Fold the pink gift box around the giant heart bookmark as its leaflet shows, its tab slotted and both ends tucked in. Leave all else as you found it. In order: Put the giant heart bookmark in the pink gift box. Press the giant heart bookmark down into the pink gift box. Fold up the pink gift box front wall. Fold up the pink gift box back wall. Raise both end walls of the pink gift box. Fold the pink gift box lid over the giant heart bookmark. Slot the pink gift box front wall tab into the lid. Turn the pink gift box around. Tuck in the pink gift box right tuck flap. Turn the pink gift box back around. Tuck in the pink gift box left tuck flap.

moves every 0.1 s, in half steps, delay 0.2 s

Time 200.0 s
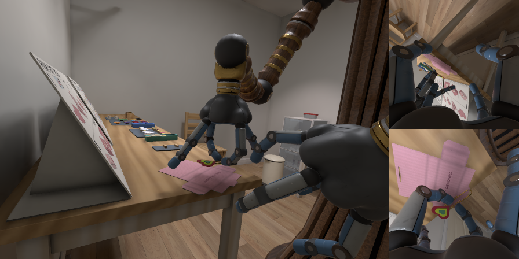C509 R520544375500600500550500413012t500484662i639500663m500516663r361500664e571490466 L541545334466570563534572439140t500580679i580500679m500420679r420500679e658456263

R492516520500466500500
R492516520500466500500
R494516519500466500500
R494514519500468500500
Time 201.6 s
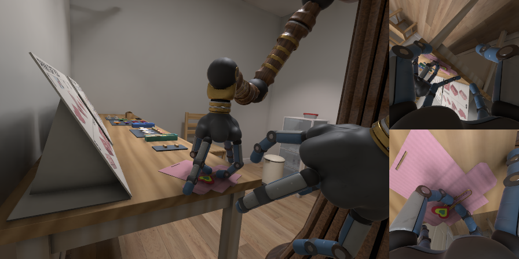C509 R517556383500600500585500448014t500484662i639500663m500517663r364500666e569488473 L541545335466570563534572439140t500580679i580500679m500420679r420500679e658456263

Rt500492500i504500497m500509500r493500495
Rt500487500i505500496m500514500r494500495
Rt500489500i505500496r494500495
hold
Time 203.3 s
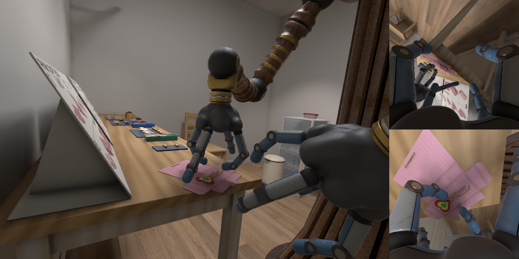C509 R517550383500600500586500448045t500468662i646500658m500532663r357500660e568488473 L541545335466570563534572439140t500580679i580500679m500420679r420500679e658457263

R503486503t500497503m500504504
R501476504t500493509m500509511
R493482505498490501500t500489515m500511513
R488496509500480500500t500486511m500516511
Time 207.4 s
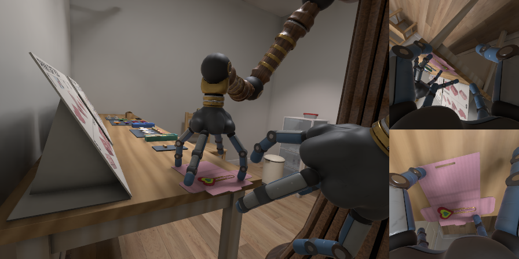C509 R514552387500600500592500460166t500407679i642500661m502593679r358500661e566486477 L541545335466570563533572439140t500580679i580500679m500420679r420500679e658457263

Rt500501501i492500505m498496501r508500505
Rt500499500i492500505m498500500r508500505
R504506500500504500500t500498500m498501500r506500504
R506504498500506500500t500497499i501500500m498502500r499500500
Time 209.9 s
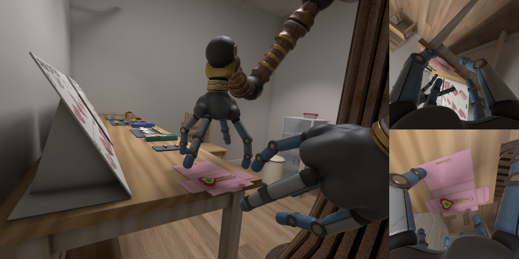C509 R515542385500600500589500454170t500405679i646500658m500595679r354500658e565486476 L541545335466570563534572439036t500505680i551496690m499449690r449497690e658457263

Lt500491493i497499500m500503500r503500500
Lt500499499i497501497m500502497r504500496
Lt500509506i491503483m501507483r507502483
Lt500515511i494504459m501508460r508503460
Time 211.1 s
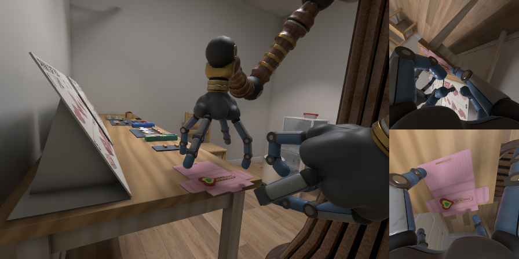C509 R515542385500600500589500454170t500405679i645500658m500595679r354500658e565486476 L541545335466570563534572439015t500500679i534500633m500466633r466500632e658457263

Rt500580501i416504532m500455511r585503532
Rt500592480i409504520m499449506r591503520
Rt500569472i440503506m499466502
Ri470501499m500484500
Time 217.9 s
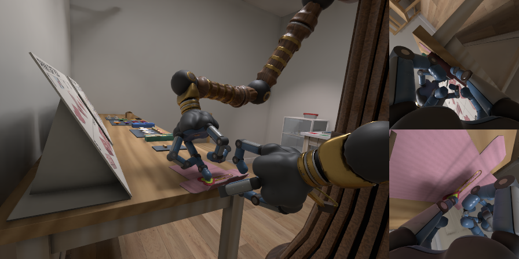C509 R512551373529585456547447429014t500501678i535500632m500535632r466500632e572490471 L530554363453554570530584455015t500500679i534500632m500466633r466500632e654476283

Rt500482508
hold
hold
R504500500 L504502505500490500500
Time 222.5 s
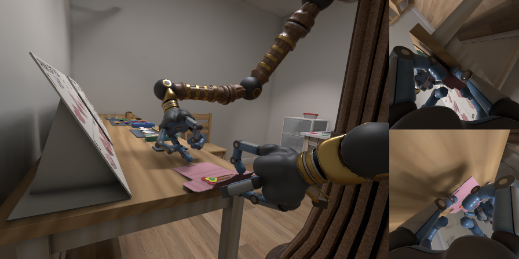C509 R499549403540576449547436440016t500499679i535500632m500535632r466500632e566486482 L529556365448554566533584457015t500500679i534500632m500466633r466500632e655476283

R509472490
R514470486
R517470483
R520470478
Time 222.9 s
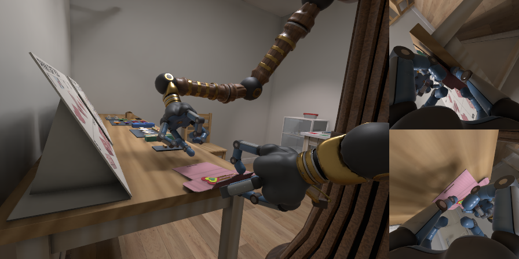C509 R501543401540577450547436440015t500500679i535500632m500535632r466500632e567486482 L529556365448554566533584457015t500500679i534500632m500466633r466500632e655476283

R523474475
R523478475
R515488484
R507496495
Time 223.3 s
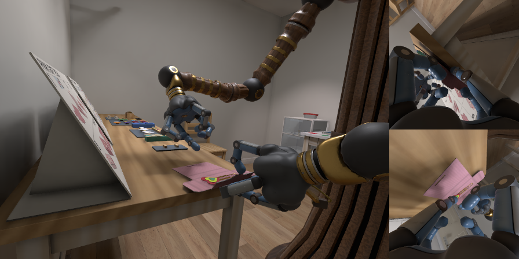C509 R505537396540577450547436440015t500500679i535500632m500535632r466500632e569487481 L529556365448554566533584457015t500500679i534500632m500466633r466500632e655476283

hold
hold
hold
R509506478503500503500
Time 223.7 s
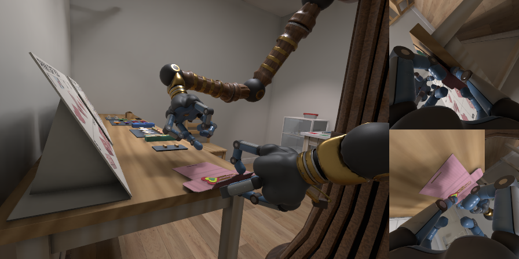C509 R506537395540576449547435440015t500500679i535500632m500535632r466500632e569487480 L529556365448554566533584457015t500500679i534500632m500466633r466500632e655476283

R517516453507500506500
R523520442507500508500
R522518443507502508500
R520516446507502506500
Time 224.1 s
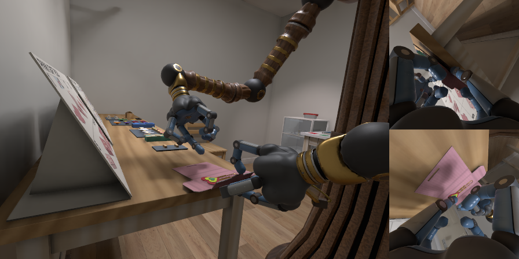C509 R508540387538580452549439438015t500500679i535500632m500535632r466500632e569488477 L529556365448554566533584457015t500500679i534500632m500466633r466500632e655476283

R520518446507502506500e489496481
R520518446507502508500
R518518451507502508500
R512520470
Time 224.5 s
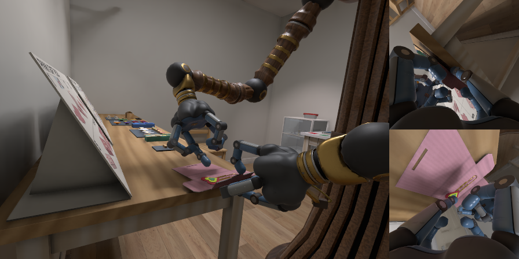C509 R512545375534584457551445434015t500500679i535500632m500535632r466500632e568488473 L529556365448554566533584457015t500500679i534500632m500466633r466500632e655476283

R505522490
R503518501
R503514503
R501508502
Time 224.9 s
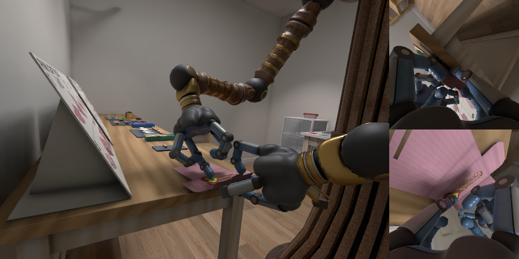C509 R513549371532585458552447432015t500500679i535500632m500535632r466500632e568488470 L529556365448554566533584457015t500500679i534500632m500466633r466500632e655476283

R501506502
L501494502500502500500t500498499
L498488505
R501498502t500497502 L496484508500502500500t500497498
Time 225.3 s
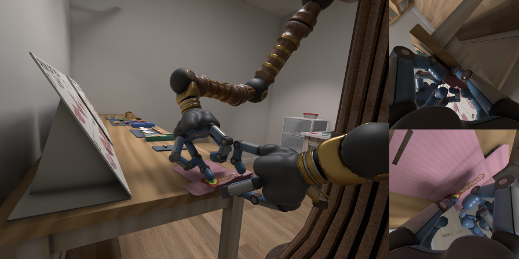C509 R513551371532585458552447432013t500502677i535500632m500535632r466500632e569488470 L529555365448554566533584457017t500502680i534500632m500466633r466500632e654476283

R500496504t500496502 L495482508t500496498
R498496507t500495503 L495482508t500495497
R498496507t500494504 L495484510t500494497
R500496506t500493504 L495484508e488496496
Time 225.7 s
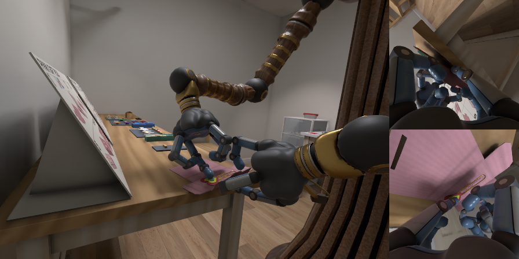C509 R512550372532585458552447432011t500504677i535500632m500535632r466500632e568488471 L528553367449555567533584457018t500503680i534500632m500466633r466500632e653475281

R501498504t500494503 L494484507501500502500t500493497e490496495
R501500504t500491504 Lt500492496e493498498
Rt500492504 L497492503
Rt500490505 L499494503t500495497
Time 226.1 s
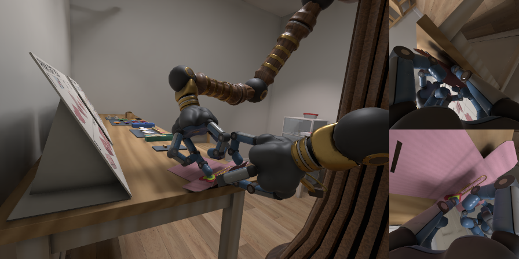C509 R511549372531585458552447432011t500504677i535500632m500535632r466500632e568488471 L527550368449554567533584457016t500502680i534500632m500466633r466500632e651474280

Rt500489505 Lt500495497
Rt500489506 Lt500494496
Lt500492495
R508508497 L501502497
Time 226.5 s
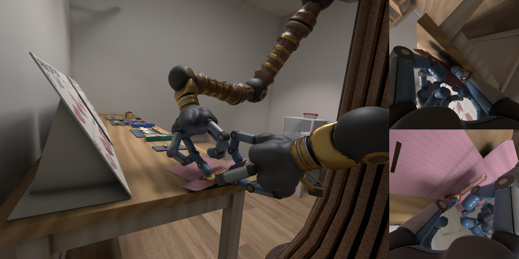C509 R511548372532585458552447432012t500502677i535500632m500535632r466500632e568488471 L527550368449554567532584457017t500503680i534500632m500466633r466500632e651474280

R509510495t500488506 L506510493t500491495
R511514494t500487506 L507516491t500491495
R512514493 L508518493
R512514493t500488506 L505518496t500491495
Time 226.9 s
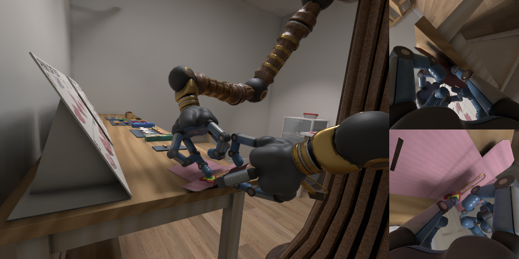C509 R512549372532585458552447432014t500501678i535500632m500535632r466500632e568488471 L528553367449554567533584457016t500501679i534500632m500466633r466500632e653475281

R511514494 L504518499
R509514495t500491504 L504518499t500492495
R509514495t500489505 L506516493
Rt500490504 L512508487t500496497
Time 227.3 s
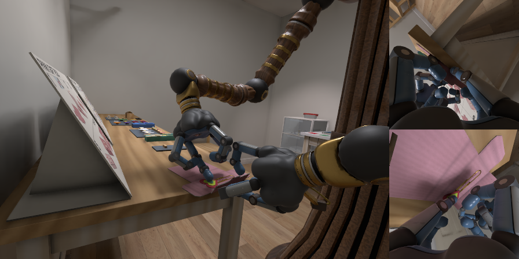C509 R513551371531585458552447432016t500499679i535500632m500535632r466500632e569488470 L529557366449554567532584457011t500497677i534500632m500466633r466500632e654478284

R508512497 L516498481
L513484483497500497500t500505503
R508510497 L508476488496500495500t500507504e489470464
Rt500490505 L505482496t500506504
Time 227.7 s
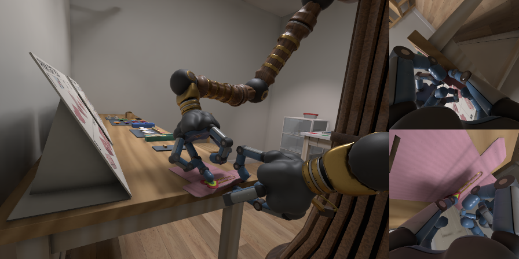C509 R513552370531585458552447432014t500501677i535500632m500535632r466500632e569489470 L531557362449555566533584456009t500494675i534500632m500466633r466500632e657476282

Rt500491505
Rt500489506
L503498501
Rt500490506 L503498501497500499500
Rt500489506 L501492504492496495500e484486487
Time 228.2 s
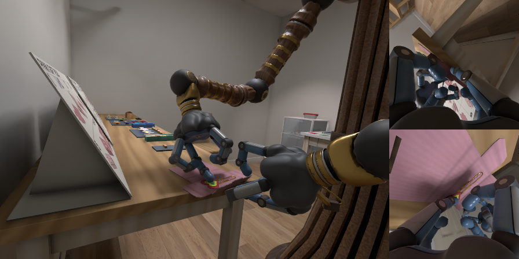C509 R513552370532585458552447432013t500502677i535500632m500535632r466500632e569489470 L532555361450556566534583456015t500500679i534500632m500466633r466500632e656474279

Rt500487507 L501486508488492490500e485486488
L502484510484490487500e491498499
Rt500486507 L501484508484490487500e495510510
Rt500485507 L496484508488492492500e496510512
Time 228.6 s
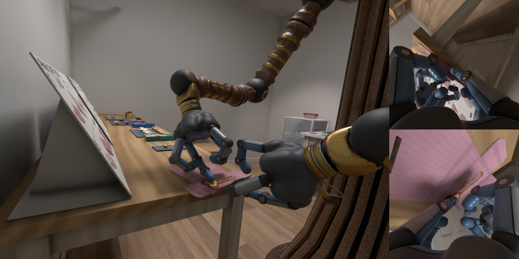C509 R513552370532585458552447433013t500502678i535500632m500535632r466500632e569488470 L532554362451563560540578452015t500500679i534500632m500466633r466500632e654472277

L494486507e492504507
Rt500485507 L493488509e489502506
Rt500484507 L491488510e489504506
L492490512t500498499e489504506
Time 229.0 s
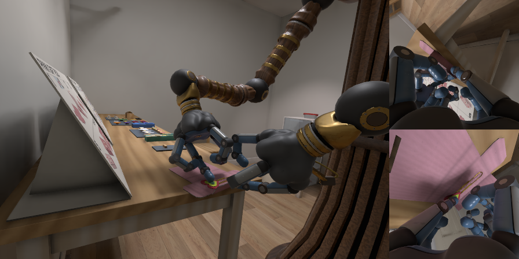C509 R513552370532585458552447433013t500502678i535500632m500535632r466500632e569488470 L531551363452569553546572448016t500501679i534500632m500466633r466500632e653473279

Rt500483507 L492494514e488504507
L492494514t500497498e488504507
Rt500485507 L492496512t500496498e488506507
Rt500483508 L492498512t500496497e488506509
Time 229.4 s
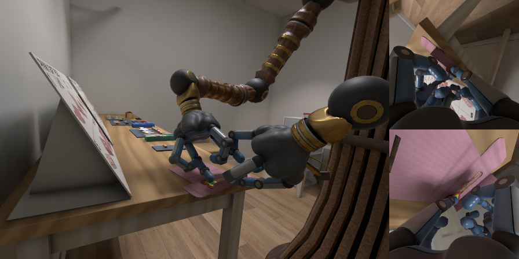C509 R513552370532585458552447433014t500501678i535500632m500535632r466500632e569488470 L529550365452569554546572448017t500502680i534500632m500466633r466500632e651474280

L492500512t500495497e488504509
Rt500483509 L493500511t500495497e488504509
Rt500482509 L495502510e489504506
Rt500485508 L496504508
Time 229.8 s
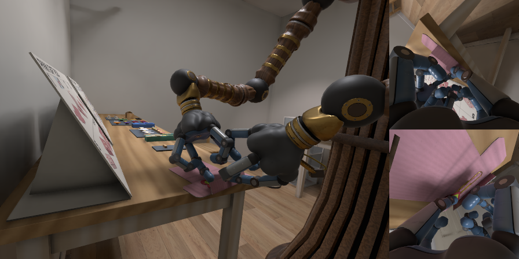C509 R513551370532585458552447433015t500500678i535500632m500535632r466500632e569488470 L527549367452569554546572448014t500499678i534500632m500466633r466500632e650475282

L496504506
Rt500483507 Lt500501501
hold
Lt500503502
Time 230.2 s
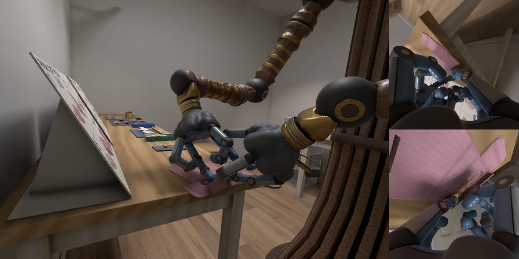C509 R513551370532585458552447433014t500501678i535500632m500535632r466500632e569488470 L526550368452569554546572448011t500497677i534500632m500466633r466500632e649475282

Rt500486507
Rt500485508 L507498495t500504502
Rt500486507 L514494486503500501500t500505502
Rt500484508 L520496480506498504500t500505502
